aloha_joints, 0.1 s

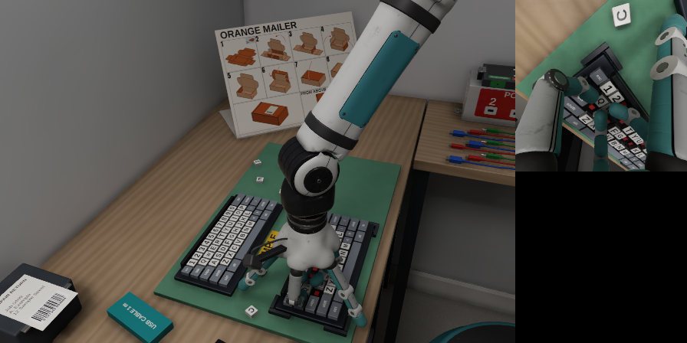R joints -45 66 81 0 33 129, 480 420 30, 0 -1 -100, 10 -99 1, 21, tips 0 -19 132, 101 -32 140, 11 15 133, -11 15 133, -101 -33 139. Torso joints 865. Camera 269 909 625, 43 -71 -55, -87 -49 -4
[-0.786, 1.151, 1.411, -0.004, 0.582, 2.256, 0.13, 0.000, -0.019, 0.132, 0.101, -0.032, 0.140, 0.011, 0.015, 0.133, -0.011, 0.015, 0.133, -0.101, -0.033, 0.139, 0.865]

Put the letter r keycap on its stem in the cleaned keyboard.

[-0.786, 1.151, 1.411, -0.004, 0.582, 2.256, 0.16, 0.000, -0.021, 0.133, 0.109, -0.035, 0.133, 0.013, 0.017, 0.133, -0.013, 0.017, 0.133, -0.109, -0.035, 0.132, 0.865]
